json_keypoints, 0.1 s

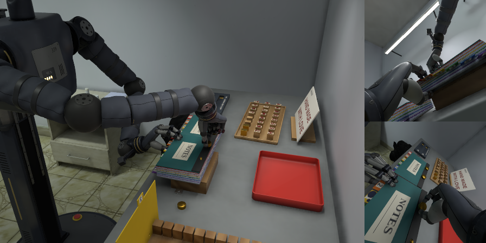R 619 84 893, 0 0 -100, 8 100 0, 10, tips 15 30 124, 16 64 125, 6 45 63, -10 43 55, -22 42 51. L 501 114 848, 99 2 -17, -17 -1 -99, 34, tips 15 -21 124, 23 -71 125, 7 -71 125, -11 -43 55, -22 -42 51. Base. Camera 846 -816 1433, -29 84 -45, 95 32 -2
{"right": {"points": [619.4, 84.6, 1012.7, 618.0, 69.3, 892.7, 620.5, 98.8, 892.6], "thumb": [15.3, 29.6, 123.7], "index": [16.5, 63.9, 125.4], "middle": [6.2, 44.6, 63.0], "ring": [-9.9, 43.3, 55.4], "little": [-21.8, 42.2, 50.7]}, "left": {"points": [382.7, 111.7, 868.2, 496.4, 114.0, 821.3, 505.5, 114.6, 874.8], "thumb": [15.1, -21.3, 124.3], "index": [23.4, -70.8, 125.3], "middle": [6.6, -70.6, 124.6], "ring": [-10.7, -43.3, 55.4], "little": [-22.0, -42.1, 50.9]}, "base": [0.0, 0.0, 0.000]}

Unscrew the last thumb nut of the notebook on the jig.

{"right": {"points": [618.8, 84.0, 1011.0, 617.9, 73.5, 891.1, 619.4, 93.4, 891.0], "thumb": [14.8, 31.1, 123.2], "index": [16.4, 62.4, 124.9], "middle": [6.1, 44.6, 63.0], "ring": [-10.0, 43.6, 55.2], "little": [-21.4, 42.2, 50.7]}, "left": {"points": [381.6, 111.8, 869.5, 496.3, 114.2, 829.1, 503.1, 114.7, 867.7], "thumb": [20.1, -67.4, 103.3], "index": [21.0, -48.7, 118.4], "middle": [5.5, -51.6, 117.5], "ring": [-10.0, -43.7, 54.9], "little": [-21.5, -42.1, 50.9]}}
